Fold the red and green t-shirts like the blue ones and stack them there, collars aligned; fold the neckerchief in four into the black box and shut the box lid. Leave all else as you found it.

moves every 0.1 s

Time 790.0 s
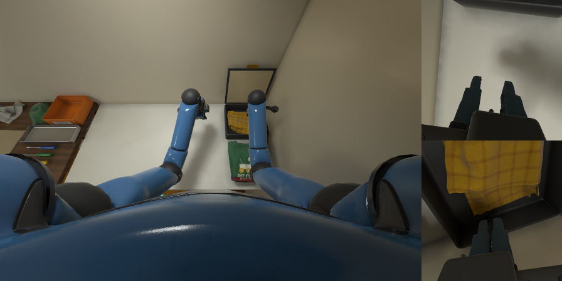C563 R563670370527594519500481598006e551642284 L489660372519592534501534406029e457641284 E500563

R491520484493499503500
R493520487493500503500
R494520490494500502500
R495519492495500502500
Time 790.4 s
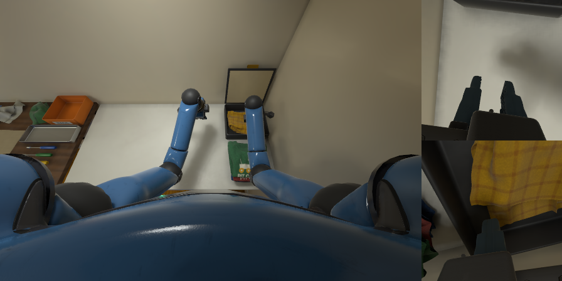C563 R560679365524597509500491600000e550643282 L489660372519592534501534406029e457641284 E500563

R495520492495500502500
R496520493496500502500
R497518495497500501500
R498515497498500501500
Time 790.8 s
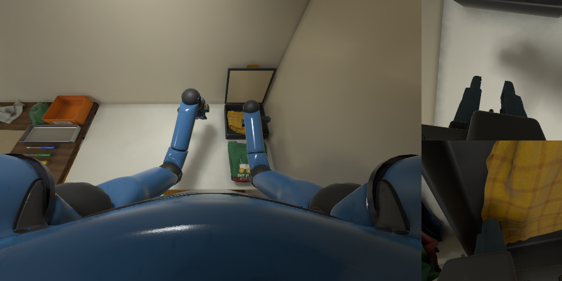C563 R558688362521598503500497600000e550643281 L489660372519592534501534406029e457641284 E500563

R499513498
R500511499
R500509500
R500508500
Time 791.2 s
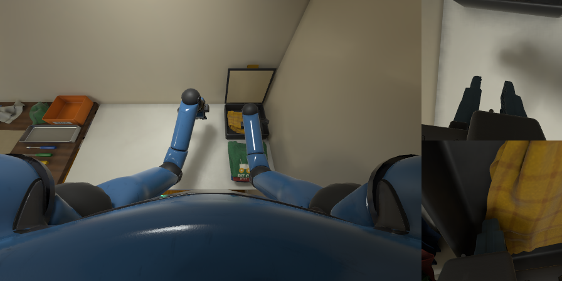C563 R558693361521598502500498600000e550643281 L489660372519592534501534406029e457641284 E500563

R500506500
R500504500
hold
hold
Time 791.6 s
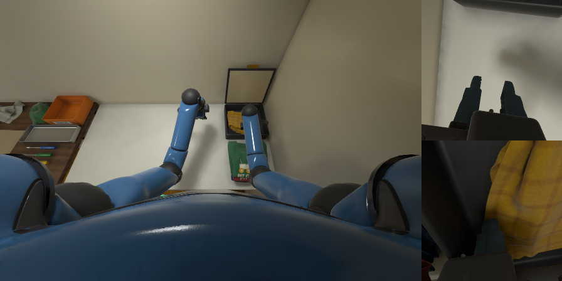C563 R558695361521598502500498600000e550644280 L489660372519592534501534406029e457641284 E500563

hold
R500500500
R500501500
R500502500
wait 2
R501502500
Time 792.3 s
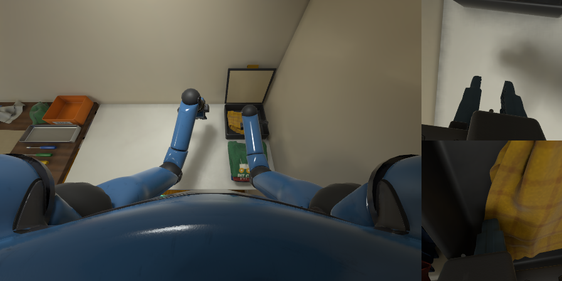C563 R558696362521598502500498600000e550643281 L489660372519592534501534406029e457641284 E500563

R503502500
R506502500
R508502500
R510502500
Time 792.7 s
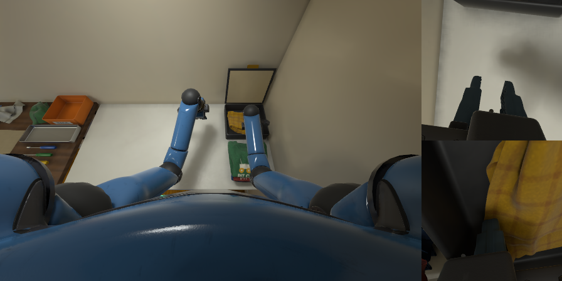C563 R560696362521598502500498600000e551643281 L489660372519592534501534406029e457641284 E500563

R511502500
R511501500
R511501501
R511502501
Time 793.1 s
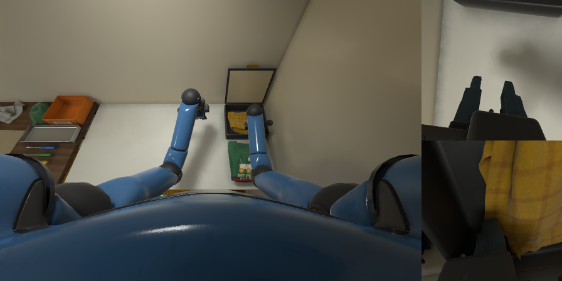C563 R565696362520598502500498600000e552643281 L489660372519592534501534406029e457641284 E500563

R509502500
R506501500
R505501500
hold
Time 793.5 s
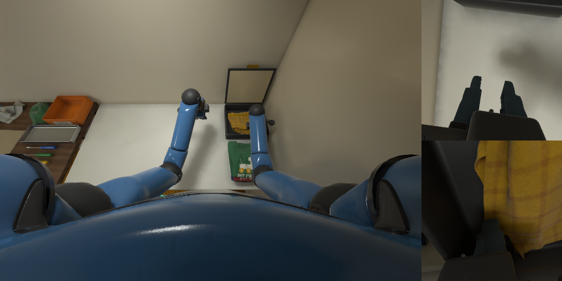C563 R567696362520598502500498600000e553643281 L489660372519592534501534406029e457641284 E500563

hold
hold
R501499500
R500496500
R500492500
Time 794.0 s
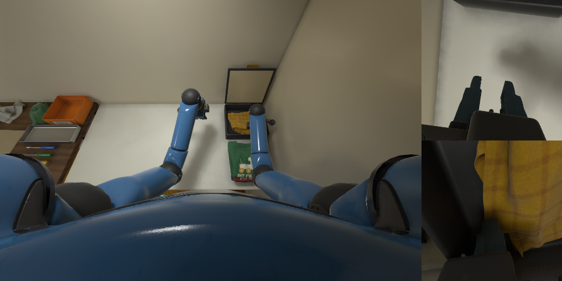C563 R567694362521598502500498600000e553643281 L489660372519592534501534406029e456641284 E500563

R499489500
R499488500
R499489500500500500510
R498490500500504500507
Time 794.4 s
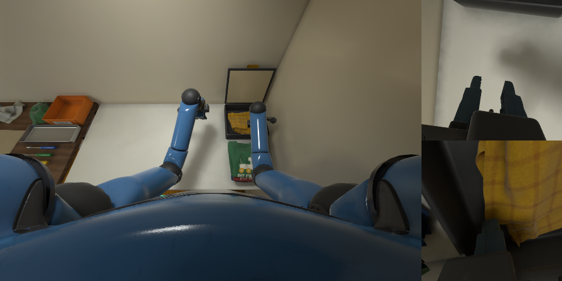C563 R567690362521598502501498600000e553643281 L489660372519592534501534406029e457641284 E500563

R498491501500508501509
R498493502501511502500
R498495501501512502504
R498495501501512501500
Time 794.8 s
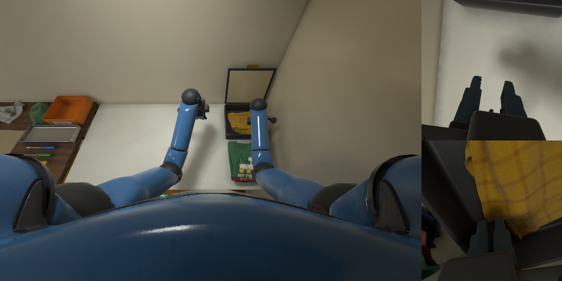C563 R566687363519598500517497598010e553642283 L489660372519592534501534406029e457641284 E500563

R498495501501512501500
R498496501501513502500
R498497501501514502505
R498497501501515502500
